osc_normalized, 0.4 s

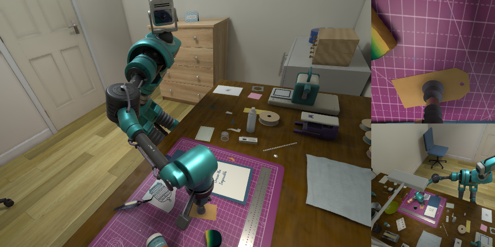R 333 -641 3, 0 0 -100, -100 0 0, 40. Camera 389 -918 496, -20 79 -58, 98 19 -9

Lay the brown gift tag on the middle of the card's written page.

[0.000, 0.000, -0.012, 0.000, 0.000, 0.000, 1.00]
